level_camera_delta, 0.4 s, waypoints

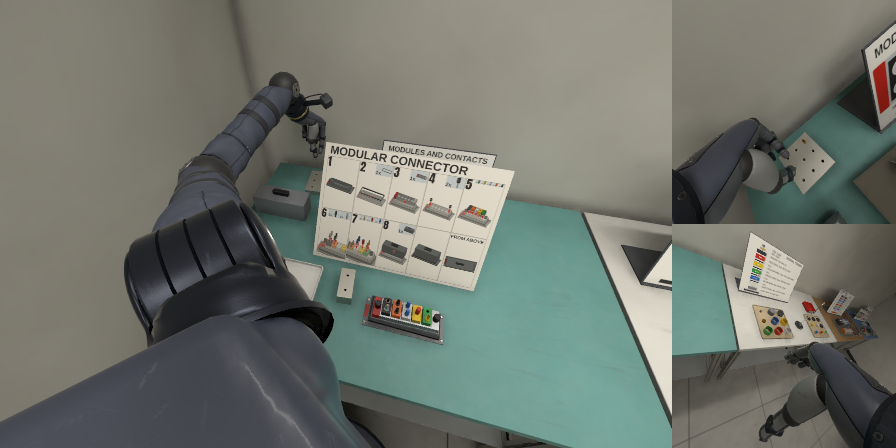R 495 310 -204, 0 100 0, 85 0 52, 96, tips 15 -12 123, 21 106 124, 4 106 125, -13 107 122, -28 104 102. L -55 502 730, 5 98 -21, -42 -17 -89, 4, tips 15 -33 124, 16 -61 125, 6 -43 74, -10 -40 66, -21 -39 59. Base. Head 59 49. Camera 647, 0 75 66, 100 0 0

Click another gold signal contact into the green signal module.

R500500500 L544571536521502506499t500499500i499501500m500500500r500500499l500500500 B500500500 E497500
